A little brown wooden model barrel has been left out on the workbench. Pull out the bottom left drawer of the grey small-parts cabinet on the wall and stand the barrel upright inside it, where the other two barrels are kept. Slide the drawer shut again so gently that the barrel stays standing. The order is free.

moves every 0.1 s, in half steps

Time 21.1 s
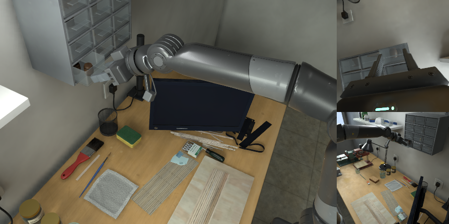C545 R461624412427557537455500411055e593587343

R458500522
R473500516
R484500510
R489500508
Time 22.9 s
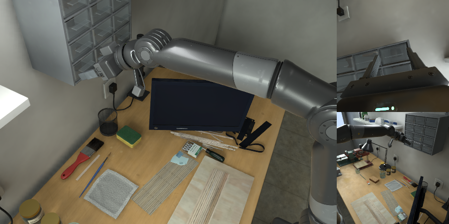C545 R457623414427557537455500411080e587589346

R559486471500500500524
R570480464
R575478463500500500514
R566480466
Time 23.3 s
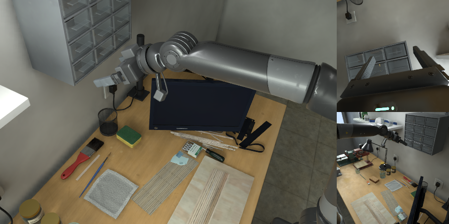C545 R472619407427557537455500411107e601585339

R551486473500500500503
R533490483
R518496491
R507498497
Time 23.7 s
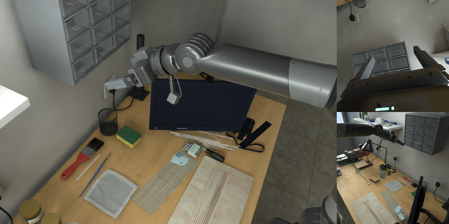C545 R478618404426557537455500411110e610584335

hold
hold
hold
hold
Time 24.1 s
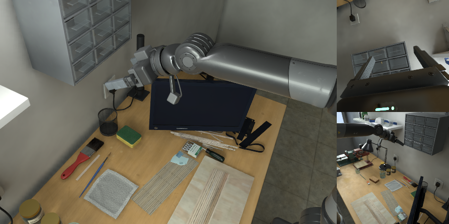C545 R478618404427557537455500411110e610584335

hold
hold
hold
hold
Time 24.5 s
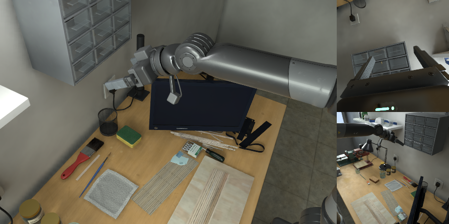C545 R478618404427557537455500411110e610584335

done
